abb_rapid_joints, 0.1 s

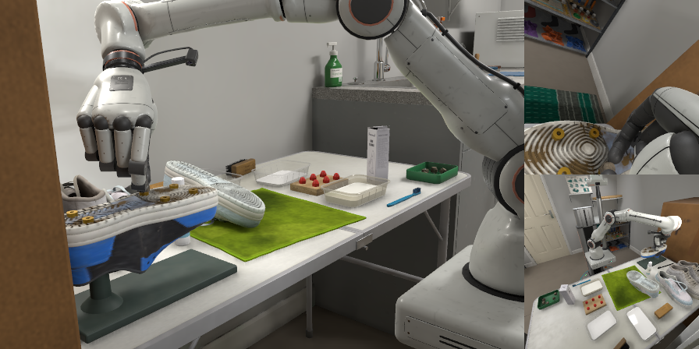R joints -31 37 61 -3 118 -151, 504 411 858, -2 3 -100, -78 63 4, 2, tips 26 49 155, 26 82 157, 9 64 89, -14 61 80, -31 59 73. Torso joints 282. Base. Camera -164 844 1072, 66 -71 -24, -73 -68 -3
MoveAbsJ [-30.6,36.9,60.7,-3.1,118.1,-151.0], vmax, fine, tool0;
g_MoveTo 2.2;
Set_thumb [25.5,49.4,154.6];
Set_index [25.8,81.6,156.9];
Set_middle [9.0,64.2,89.2];
Set_ring [-14.3,60.8,79.9];
Set_little [-31.5,59.3,72.6];
Set_torso [282.1];
Set_base [0.0,0.0,0.0];

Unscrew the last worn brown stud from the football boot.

MoveAbsJ [-31.0,38.5,58.4,-5.8,121.6,-153.2], vmax, fine, tool0;
g_MoveTo 0.0;
Set_thumb [24.3,58.4,150.7];
Set_index [27.8,71.7,151.9];
Set_middle [9.0,64.0,89.9];
Set_ring [-14.4,61.1,79.4];
Set_little [-30.9,59.0,73.1];
Set_base [0.0,0.1,0.0];
